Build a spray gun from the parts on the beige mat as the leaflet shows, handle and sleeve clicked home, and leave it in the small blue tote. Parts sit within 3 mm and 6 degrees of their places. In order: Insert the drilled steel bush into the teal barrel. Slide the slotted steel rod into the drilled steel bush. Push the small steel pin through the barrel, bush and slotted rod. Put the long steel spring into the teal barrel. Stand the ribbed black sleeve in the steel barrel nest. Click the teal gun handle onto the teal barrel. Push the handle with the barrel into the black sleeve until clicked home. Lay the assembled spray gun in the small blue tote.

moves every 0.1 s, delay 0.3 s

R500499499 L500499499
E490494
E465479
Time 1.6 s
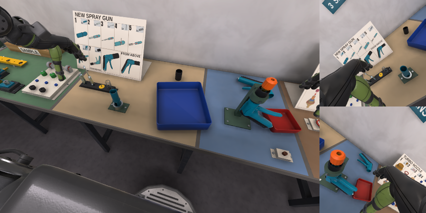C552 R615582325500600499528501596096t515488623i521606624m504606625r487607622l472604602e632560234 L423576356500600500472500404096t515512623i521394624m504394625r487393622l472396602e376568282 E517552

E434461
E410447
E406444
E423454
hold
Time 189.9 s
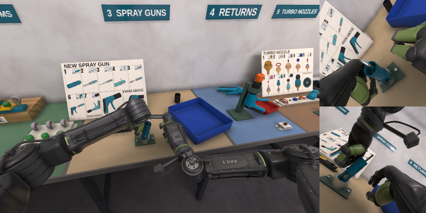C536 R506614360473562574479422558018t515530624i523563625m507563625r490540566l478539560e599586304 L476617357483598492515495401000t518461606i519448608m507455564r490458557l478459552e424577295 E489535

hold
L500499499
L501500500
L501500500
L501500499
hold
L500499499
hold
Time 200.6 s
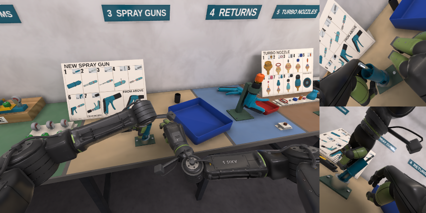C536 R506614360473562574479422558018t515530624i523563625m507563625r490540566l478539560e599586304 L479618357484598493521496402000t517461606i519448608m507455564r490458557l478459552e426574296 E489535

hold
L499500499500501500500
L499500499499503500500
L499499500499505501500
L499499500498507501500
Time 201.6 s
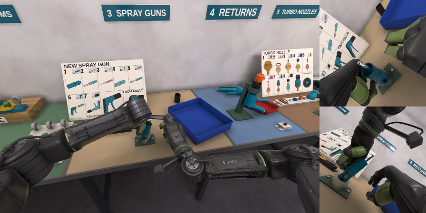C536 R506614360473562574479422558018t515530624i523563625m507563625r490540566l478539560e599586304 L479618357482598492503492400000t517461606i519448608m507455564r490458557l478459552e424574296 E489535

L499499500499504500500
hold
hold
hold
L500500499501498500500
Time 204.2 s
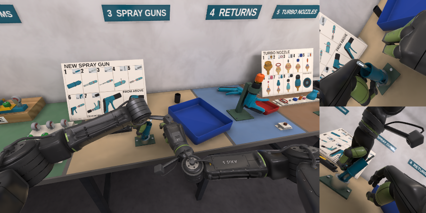C536 R506614360473562574479422558018t515530624i523563625m507563625r490540566l478539560e599586304 L479618357482598491502492400000t518461606i519448608m507455564r490458557l478459552e425574296 E489535

L498499499501497500500
L499499499
hold
hold
Lt500498499i500502499
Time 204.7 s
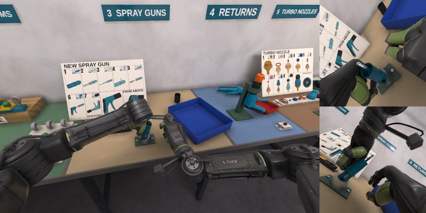C536 R506614360473562574479422558018t515530624i523563625m507563625r490540566l478539560e599586304 L479618357483598492510493401000t518461606i519448608m507455564r490458557l478459552e425574296 E489535

Lt500501500i500501500
Lt500502500i500498500
Lt500504500i499495500
Lt500507501i499490500m500500502r500500502l500500502
L499499499t500504500i499492500m500502504l501502503
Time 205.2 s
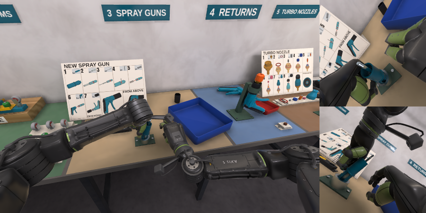C536 R506614360473562574479422558018t515530624i523563625m507563625r490540566l478539560e599586304 L479618357483598492510493401000t518462606i519448608m507455564r490458557l478459552e425574296 E489535

Lm500501507r500503504l500501503
Li500499500m499500506r500503504l501502503
Lm499499505r500502504l501502503
Ll501501503
Lm500500502r500500502l500500502
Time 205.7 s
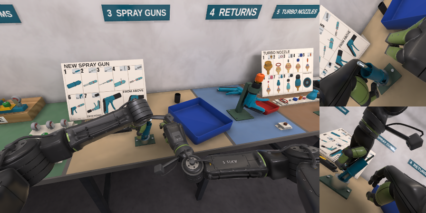C536 R506614360473562574479422558018t515530624i523563625m507563625r490540566l478539560e599586304 L479618357483598492510493401004t518467606i518439608m507457570r491460561l478460555e425574296 E489535

hold
Lm500500501r500499501l500500501
L499499499r500499501
L497498499
L495497498
L493496498r499500501
L491496498
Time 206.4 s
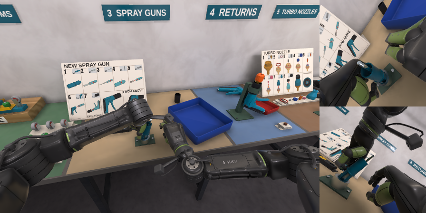C536 R506614360473562574479422558018t515530624i523563625m507563625r490540566l478539560e599586304 L478618357483598492510493401005t518467606i518438608m506456574r491460565l479461559e425574296 E489535

L488495498
L489494498
L492495499
L495496499
hold
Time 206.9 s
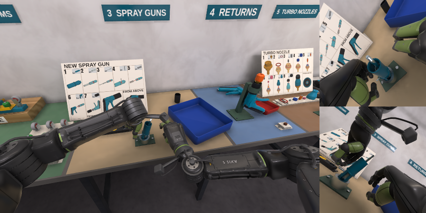C536 R506614360473562574479422558018t515530624i523563625m507563625r490540566l478539560e599586304 L474616356483598492510493401005t518467606i518438608m506456574r490460566l479461559e421573295 E489535

hold
hold
L497497498501499497500
L495495497502499493500
L490492496502499487500
L487489494503499482500
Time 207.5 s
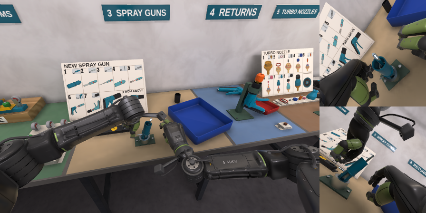C536 R506614360473562574479422558018t515530624i523563625m507563625r490540566l478539560e599586304 L473615356483598492510494401005t518467606i518438608m506456574r490460566l479461559e419573294 E489535

L485487493504498478500
L485487493505498477500e466511475
L485486493505498476500
L485487493504498476500
L485488493504498478500
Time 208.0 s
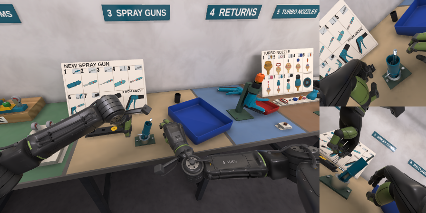C536 R506614360473562574479422558018t515530624i523563625m507563625r490540566l478539560e599586304 L468610354513599498512496401005t518467606i518438608m506456574r490460566l479461559e403578284 E489536

L487489494504498480500
L491492495503498485500
L494495496502499490500
L498497498
hold
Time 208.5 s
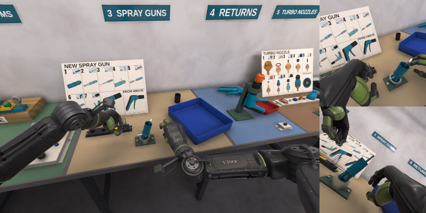C536 R506614360473562574479422558018t515530624i523563625m507563625r490540566l478539560e599586304 L462604351551586507515499401005t518467606i518438608m506456574r490460566l479461559e391585270 E489535

hold
L500499499
hold
L501499499
hold
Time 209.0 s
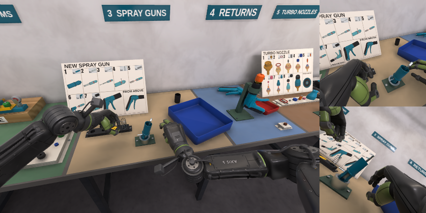C536 R506614360473562574479422558018t515530624i523563625m507563625r490540566l478539560e599586304 L462603351556583508515499401005t518467606i518438608m506456574r490460566l479461559e390586269 E489535

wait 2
Lt500501501i500499502
Lt500508509i498490511
Lt500524517i497474517
Lt499535516i498465513
Lt500535507i499471504
Lt497521500i500482498
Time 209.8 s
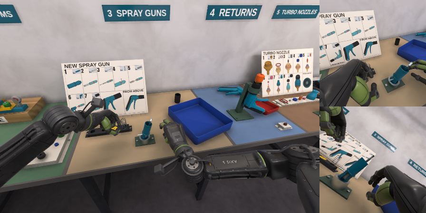C536 R506614360473562574479422558018t515530624i523563625m507563625r490540566l478539560e599586304 L462603351556583508515499401013t518472612i517432616m506456574r490460566l479461559e391586269 E489535

Lt498510498
hold
hold
L500500499500500499500t499486501i500511502
L500500499500500498500t500483502
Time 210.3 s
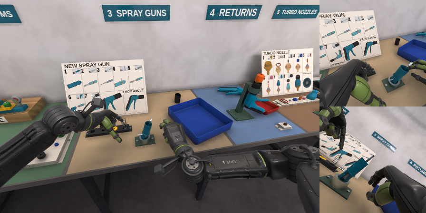C536 R506614360473562574479422558018t515530624i523563625m507563625r490540566l478539560e599586304 L462603351556583508515499401071t515512623i515394624m506456574r490460566l479461559e391586269 E489535

L501501499501499496500t500485501i500515501
L501502499501499495500t500489500i500511500
L502503499501499494500t500489500i500510500
L502503499502499493500t500488500i500511500
L502503499502500493500t500489500i500511500
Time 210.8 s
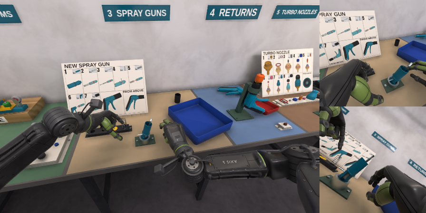C536 R506614360473562574479422558018t515530624i523563625m507563625r490540566l478539560e599586304 L462603351560580509516499401045t515494625i515411626m506456574r490460566l479461559e390587267 E489535

L502503499501500494500t500491500i500511500
L502503499501499494500t500491500i500513500
L501503499502499493500t500491500i500513500
L501503499502499493500t500489500
L502504499501499493500t500495500i500507500
